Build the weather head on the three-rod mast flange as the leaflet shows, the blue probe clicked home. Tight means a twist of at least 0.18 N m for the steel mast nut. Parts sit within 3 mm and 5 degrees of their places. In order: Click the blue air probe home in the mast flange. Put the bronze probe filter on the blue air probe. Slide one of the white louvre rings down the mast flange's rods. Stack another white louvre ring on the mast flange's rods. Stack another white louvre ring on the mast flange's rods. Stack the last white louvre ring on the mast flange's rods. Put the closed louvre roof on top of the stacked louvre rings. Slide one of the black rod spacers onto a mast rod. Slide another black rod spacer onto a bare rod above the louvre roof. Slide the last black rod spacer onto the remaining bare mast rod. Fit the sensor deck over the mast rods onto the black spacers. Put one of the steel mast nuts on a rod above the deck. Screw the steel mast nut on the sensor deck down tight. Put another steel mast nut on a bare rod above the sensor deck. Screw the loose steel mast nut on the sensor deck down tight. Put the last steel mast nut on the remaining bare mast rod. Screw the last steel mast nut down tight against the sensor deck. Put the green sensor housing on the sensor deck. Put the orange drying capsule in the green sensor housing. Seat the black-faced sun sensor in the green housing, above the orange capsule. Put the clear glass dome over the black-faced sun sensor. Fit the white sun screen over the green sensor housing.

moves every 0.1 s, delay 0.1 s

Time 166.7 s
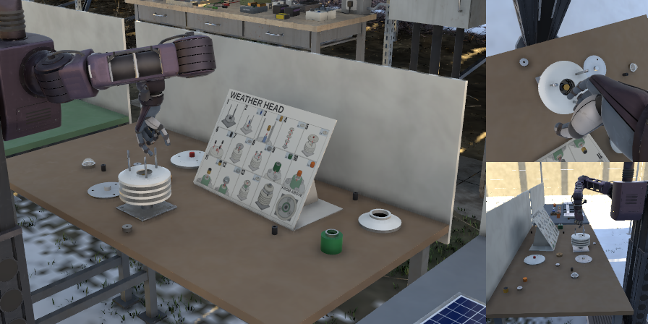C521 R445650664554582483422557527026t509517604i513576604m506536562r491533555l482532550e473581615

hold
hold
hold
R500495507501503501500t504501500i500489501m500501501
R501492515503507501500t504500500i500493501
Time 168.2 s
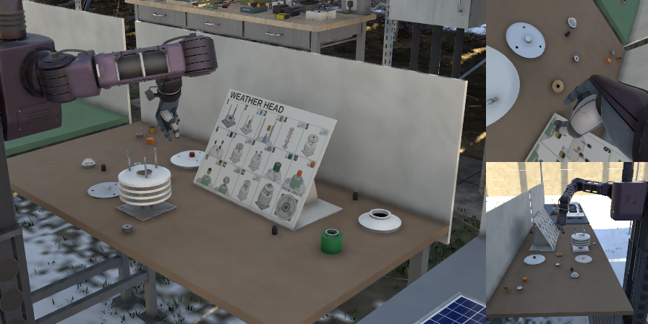C521 R450657699534592479448537577018t512519604i513561606m505537563r492534556l482533550e473585633

R505514537508518502500
R505514537508518502500
R505514537509518502500
R505514537509518503500
R505514537509517503500e492515521
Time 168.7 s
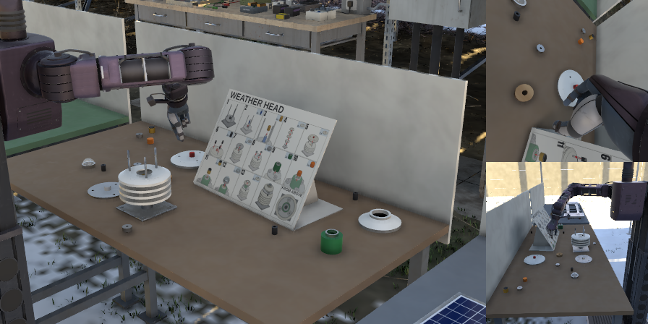C521 R453663717524595482473524593018t512518604i513561606m505537563r492534556l482533550e471593645

R505514537509517502500
R505514536508518502500
R505514536508518502500
R504514537509518502500
R504514537509518502500
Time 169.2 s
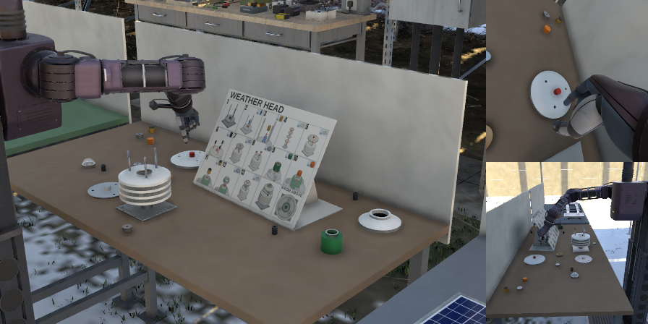C521 R456672739514599491507508599018t512518604i513561606m505537563r492534556l482533550e465602657

R505514536509518502500
R504514534508517502500
R503516526506513501500
R501516516504508500500
R500510507
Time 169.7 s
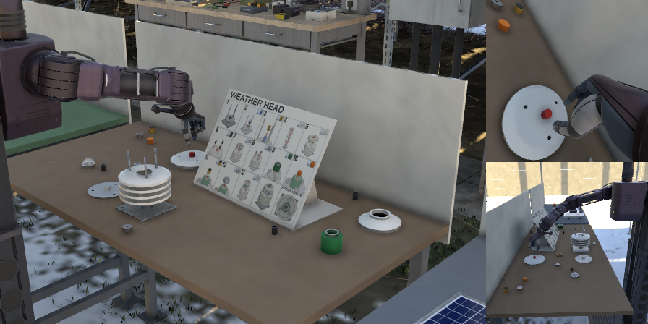C521 R458680756508600500534497594018t512518604i513561606m505537563r492534556l482533550e454613669

R499504502
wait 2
R499499500
hold
R500499500
R500498500
hold
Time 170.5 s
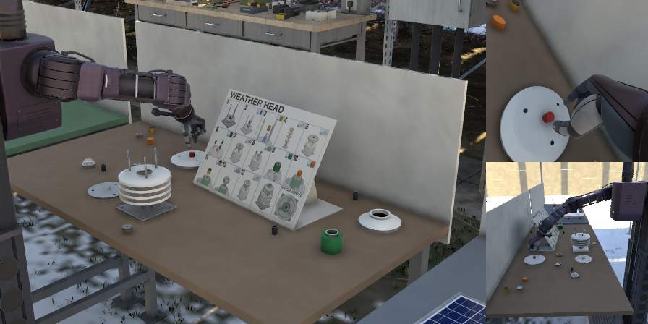C521 R458682757508600502536496593018t512518604i513561606m505537563r492534556l482533550e451616671

hold
hold
R497510499501500500500
R495519499e494509502
R496521500
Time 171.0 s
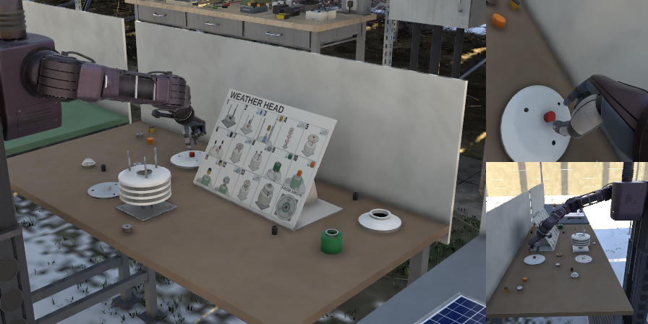C521 R458684757508600502536495593018t512518604i513561606m505537563r492534556l482533550e451617671

R498517501
R498511500
hold
hold
Rt500504500i500494500
hold
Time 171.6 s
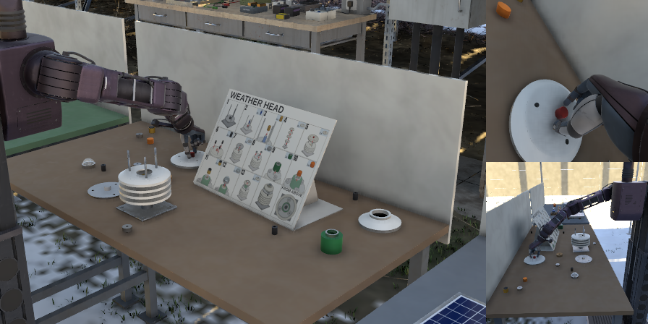C521 R457691757508600502536495593018t512518604i513561606m505537563r492534556l482533550e448621672

Rt500504500i500494500
Rt500504500i500494500
Rt500504500i500494500
Rt500504500i500494500
Rt500504500i501493499
